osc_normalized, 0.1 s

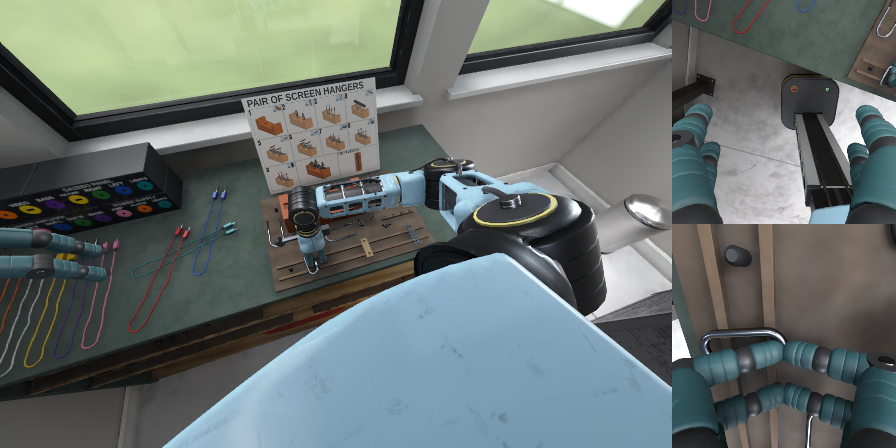R 365 -149 14, -8 2 -100, 95 -31 -8, 0, tips 19 -7 109, 19 7 108, -19 5 108, -19 -6 108. L 361 199 379, 0 0 -100, 0 -100 0, 112, tips 19 66 131, 19 -66 131, -19 -66 131, -19 66 131. Base. Head -36 58. Camera 109 -40 630, 42 -31 -85, -59 -81 0

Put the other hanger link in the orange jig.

[0.001, -0.001, 0.048, 0.002, -0.010, 0.000, 1.00, 0.000, 0.003, -0.011, 0.000, -0.001, -0.006, 0.000, 0.000, 0.000, 0.000, 0.003, -0.006, 0.000, 0.000, 0.000, 0.000, 0.000, 0.000, -1.00, 0.000, 0.000, 0.000, 0.000, 0.000, 0.000, 0.000, 0.000, 0.000, 0.000, 0.000, 0.000, 0.000, 0.000, 0.000, 0.000, 0.000]
